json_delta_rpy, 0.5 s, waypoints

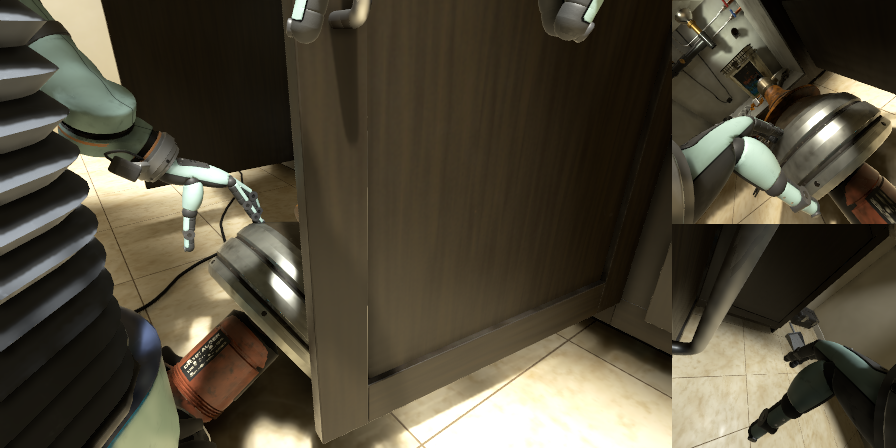R 438 76 499, 0 0 -100, 100 0 0, 81, tips 13 -10 103, 18 89 104, 3 90 105. L 180 360 250, 15 -2 -99, -69 -72 -8, 81, tips 13 10 103, 20 -90 104, 3 -91 105. Camera 438 -109 494, -19 89 -42, 98 20 -3

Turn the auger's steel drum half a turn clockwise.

{"right": {"position": {"x": 0.0, "y": 0.3, "z": 0.0}, "rotation": {"roll": 0.0, "pitch": -0.1, "yaw": 0.0}}, "left": {"position": {"x": 16.7, "y": -32.7, "z": -2.6}, "rotation": {"roll": 1.8, "pitch": 5.2, "yaw": 1.4}, "grip": 0.90, "thumb": {"thumb_x": -0.1, "thumb_y": -0.1, "thumb_z": 0.1}, "index": {"index_x": -1.7, "index_y": 27.1, "index_z": 4.2}, "middle": {"middle_x": 2.2, "middle_y": 25.6, "middle_z": 1.0}}}
